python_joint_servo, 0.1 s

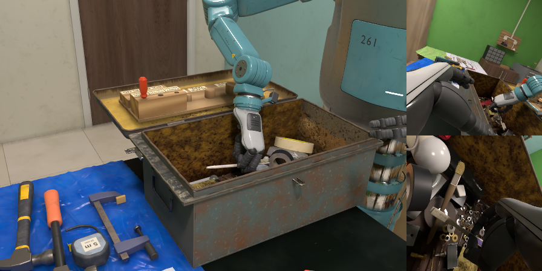R joints 82 34 -104 100 49 -47 12, 502 -108 826, 19 -28 -94, 43 88 -18, 0, tips 17 36 106, 20 54 107, 7 44 63. L joints -9 27 13 134 81 -58 28, 377 159 1005, 1 -92 -39, -99 4 -12, 96, tips 15 12 123, 21 -106 124, 4 -106 125. Torso joints 307. Base. Camera 1089 452 1321, -58 -68 -45, -77 64 2
right.servo_j([1.432, 0.598, -1.808, 1.752, 0.863, -0.820, 0.208])
right.gripper.move(0.000)
right.move_thumb(0.017, 0.036, 0.106)
right.move_index(0.020, 0.054, 0.107)
right.move_middle(0.007, 0.044, 0.063)
left.servo_j([-0.151, 0.473, 0.227, 2.346, 1.420, -1.004, 0.490])
left.gripper.move(0.096)
left.move_thumb(0.015, 0.012, 0.123)
left.move_index(0.021, -0.106, 0.124)
left.move_middle(0.004, -0.106, 0.125)
torso.move(0.307)
base.move(0.000, 0.000, 0.000)

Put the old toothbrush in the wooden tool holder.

right.servo_j([1.420, 0.658, -1.757, 1.797, 0.865, -0.793, 0.280])
right.move_thumb(0.019, 0.042, 0.103)
right.move_index(0.020, 0.049, 0.105)
right.move_middle(0.007, 0.045, 0.062)
